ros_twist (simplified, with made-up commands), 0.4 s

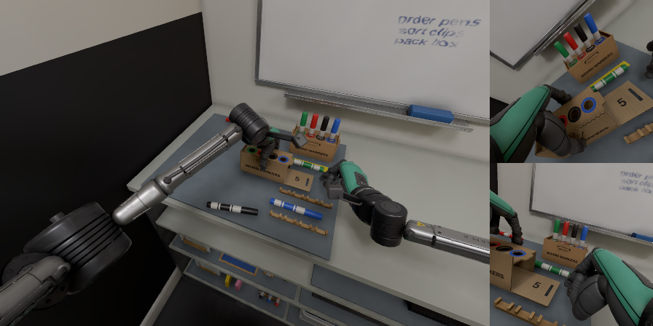R 531 -236 53, 56 28 -78, 81 -38 44, 0, tips 21 44 80, 18 48 125, 6 44 74, -10 40 66, -22 38 59. L 600 -89 69, 6 -3 -100, -89 44 -7, 69, tips 15 -9 124, 24 -96 127, 6 -92 125, -10 -41 57, -21 -40 52. Base. Head -2 36. Camera 146 -3 490, 72 -3 -69, -3 -100 0

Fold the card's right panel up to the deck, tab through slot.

right_twist: {linear: {x: 0.001, y: 0.003, z: -0.040}, angular: {x: 0.00, y: 0.00, z: 0.00}}
right_gripper: {position: 0.000}
right_thumb: {thumb_x: 0.000, thumb_y: 0.000, thumb_z: 0.000}
right_index: {index_x: 0.000, index_y: 0.000, index_z: 0.000}
right_middle: {middle_x: 0.000, middle_y: 0.000, middle_z: 0.000}
right_ring: {ring_x: 0.000, ring_y: 0.000, ring_z: 0.000}
right_little: {little_x: 0.000, little_y: 0.000, little_z: 0.000}
left_twist: {linear: {x: -0.002, y: -0.001, z: 0.060}, angular: {x: 0.00, y: 0.00, z: 0.02}}
left_gripper: {position: 0.054}
left_thumb: {thumb_x: 0.000, thumb_y: 0.000, thumb_z: 0.000}
left_index: {index_x: 0.000, index_y: 0.000, index_z: 0.000}
left_middle: {middle_x: 0.000, middle_y: 0.000, middle_z: 0.000}
left_ring: {ring_x: -0.002, ring_y: -0.005, ring_z: -0.004}
left_little: {little_x: -0.001, little_y: -0.003, little_z: -0.002}
cmd_vel: {linear: {x: 0.000, y: 0.000}, angular: {z: 0.000}}
head: {pan: 0.00, tilt: 0.00}
